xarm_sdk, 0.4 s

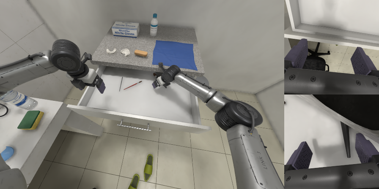R 670 -40 46, 29 25 -92, 64 -76 0, 94. L 436 291 234, 0 0 -100, 0 -100 0, 94. Camera 226 13 603, 50 9 -86, 18 -98 0
right.set_servo_cartesian([669.9, -40.0, 46.0, -179.8, -22.7, 40.0])
right.set_gripper_position(850)
left.set_servo_cartesian([436.3, 291.3, 234.0, -179.9, 0.0, 0.0])
left.set_gripper_position(850)

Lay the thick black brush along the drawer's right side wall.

right.set_servo_cartesian([679.3, -32.1, 22.2, -179.9, -22.8, 40.0])
left.set_servo_cartesian([435.8, 290.5, 233.7, -180.0, 0.0, 0.0])
